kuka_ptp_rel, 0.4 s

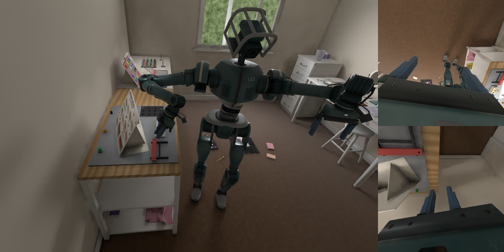R joints 59 75 -60 129 -125 104 -73, 392 -394 284, 24 -43 -87, 87 48 0, 28. L joints 109 52 -81 83 99 -115 34, 480 328 477, 0 0 -100, 0 -100 0, 110. Torso joints 491. Base. Camera 1141 -175 906, -81 -6 -59, -13 99 7

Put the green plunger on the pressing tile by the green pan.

R: PTP_REL {A1 0.02, A2 -0.31, A3 -0.07, A4 -0.39, A5 -0.10, A6 0.05, A7 -0.17}
L: PTP_REL {A1 -0.12, A2 -0.27, A3 -0.11, A4 -0.50, A5 -0.15, A6 0.08, A7 -0.28}
SET_base({forward 5.0, left -23.8, turn_left -0.01})
